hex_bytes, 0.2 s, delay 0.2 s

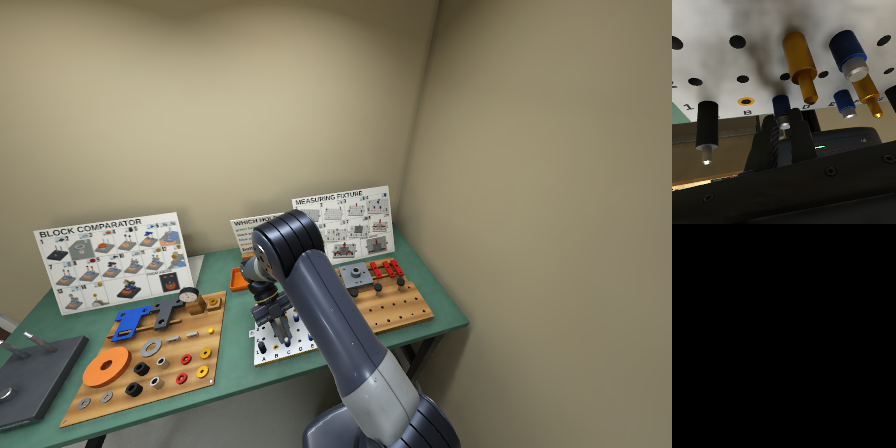R -152 679 323, 38 77 -52, 81 0 59, 14. Base. Camera 706, 0 61 79, 100 0 0

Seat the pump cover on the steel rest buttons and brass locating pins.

794806773801807810BF9800800800
